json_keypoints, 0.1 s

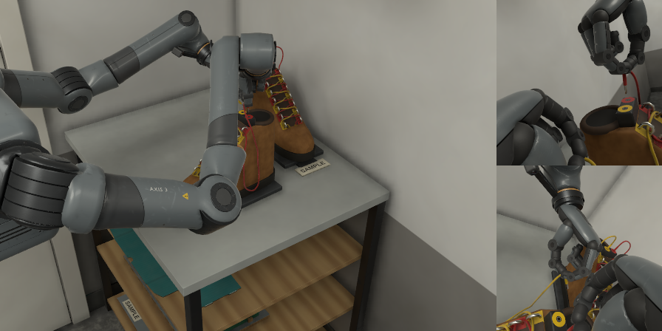R 660 13 265, 1 9 -100, 64 76 7, 0, tips 17 38 108, 24 49 109, 6 45 63, -14 43 56. L 705 114 207, -13 -51 -85, -55 75 -36, 0, tips 17 -39 107, 24 -49 109, 6 -45 63, -14 -43 56. Base. Camera -100 -944 951, 51 64 -58, 78 -62 0
{"right": {"points": [658.2, 3.0, 384.9, 653.3, 5.7, 264.6, 666.2, 20.9, 266.1], "thumb": [16.5, 38.5, 107.8], "index": [24.1, 49.5, 108.6], "middle": [5.6, 44.8, 63.4], "ring": [-13.5, 42.6, 56.2]}, "left": {"points": [721.0, 175.7, 309.5, 699.8, 122.0, 203.8, 710.9, 107.0, 211.1], "thumb": [17.0, -39.1, 107.2], "index": [24.1, -49.2, 108.7], "middle": [5.6, -44.8, 63.4], "ring": [-13.6, -42.7, 56.2]}, "base": [0.0, 0.0, 0.000]}

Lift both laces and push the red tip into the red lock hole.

{"right": {"points": [658.2, 2.7, 384.9, 653.3, 5.4, 264.6, 666.2, 20.6, 266.1], "thumb": [21.5, 58.4, 95.6], "index": [23.1, 31.5, 93.6], "middle": [5.6, 44.8, 63.3], "ring": [-13.5, 42.7, 56.2]}, "left": {"points": [721.0, 175.4, 309.3, 699.8, 121.9, 203.5, 711.0, 106.8, 210.9], "thumb": [21.1, -57.5, 95.4], "index": [23.2, -31.7, 94.1], "middle": [5.6, -44.8, 63.3], "ring": [-13.4, -42.4, 56.5]}, "base": [0.1, 0.0, 0.000]}
